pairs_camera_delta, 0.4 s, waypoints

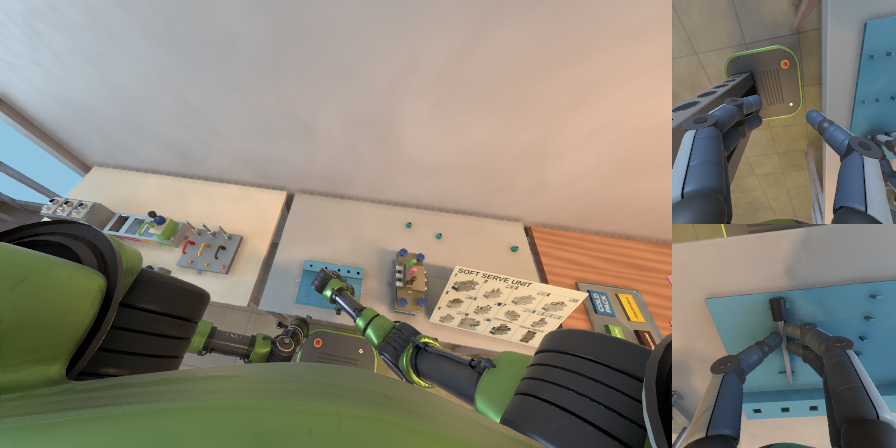R 29 326 976, 0 51 86, -99 -14 8, 1, tips 0 -10 145, 12 7 147, -12 9 146. L -126 419 849, 0 51 86, 41 -78 46, 48, tips 0 34 146, 12 -32 147, -12 -32 146. Base. Camera 1022, 0 -51 -86

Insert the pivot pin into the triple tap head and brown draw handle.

R: position x=+0 y=-2 z=-4 grip=-1 thumb thumb_x=+0 thumb_y=+11 thumb_z=-4 index index_x=+0 index_y=-9 index_z=-4 middle middle_x=+0 middle_y=-8 middle_z=-3 | L: position x=+0 y=+0 z=+0 grip=+1 thumb thumb_x=+0 thumb_y=+0 thumb_z=+0 index index_x=+0 index_y=-1 index_z=+0 middle middle_x=+0 middle_y=+0 middle_z=+0 | base forward=+0 left=+0 turn_left=+0.0
